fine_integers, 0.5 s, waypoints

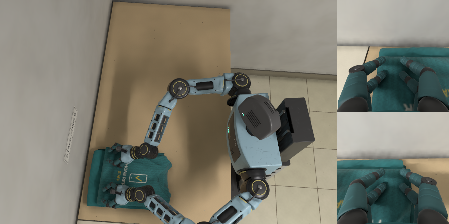R 671 7 80, 80 -10 -59, -13 -99 0, 29, tips 19 -23 131, 19 22 131, -19 23 131, -19 -23 131. L 696 191 79, 80 -11 -59, -13 -99 0, 29, tips 19 23 131, 19 -23 131, -19 -23 131, -19 23 131. Base. Camera 453 444 1651, -4 -38 -92, -100 6 1
67080,672,8001,27451,-1774,13988,2929,1886,-2313,13099,1857,2236,13085,-1857,2294,13127,-1857,-2281,13128,69559,19087,7915,27446,-1852,13930,2939,1852,2298,13110,1857,-2261,13100,-1857,-2263,13090,-1857,2300,13100,0,0,0

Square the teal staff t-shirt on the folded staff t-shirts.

67159,664,7791,27410,-1884,13949,2984,1885,-2335,13104,1857,2273,13093,-1857,2354,13064,-1857,-2325,13081,69715,19033,7747,27445,-1852,13927,2971,1852,2300,13149,1857,-2299,13108,-1857,-2294,13098,-1857,2338,13109,0,5,3
